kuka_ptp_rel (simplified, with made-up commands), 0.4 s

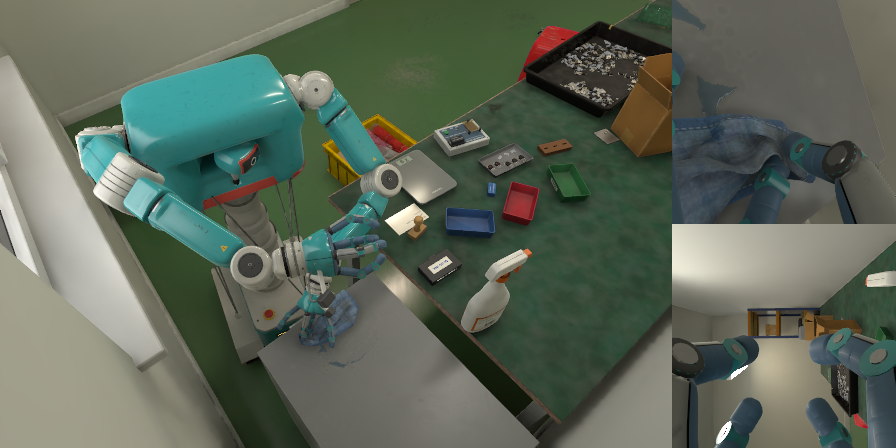R joints 121 15 -129 47 78 45 -67, 622 163 1149, 21 98 1, -70 15 -69, 44, tips 0 -29 123, 28 0 123, 0 29 123, -28 0 123. L joints 44 28 -60 92 -149 44 27, 511 20 670, 48 -52 -71, 52 -48 71, 0, tips 0 9 125, 75 0 122, 0 -3 127, -75 0 122. Torso joints 345. Camera 1002 -49 1756, -58 22 -79, 41 91 -5

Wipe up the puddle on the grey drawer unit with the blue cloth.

R: PTP_REL {A1 -0.05, A2 -0.03, A3 0.00, A4 -0.02, A5 0.01, A6 0.00, A7 -0.03}
R: GRIP(44.0)
L: PTP_REL {A1 3.61, A2 -4.55, A3 1.10, A4 -9.88, A5 -0.12, A6 -1.35, A7 1.83}
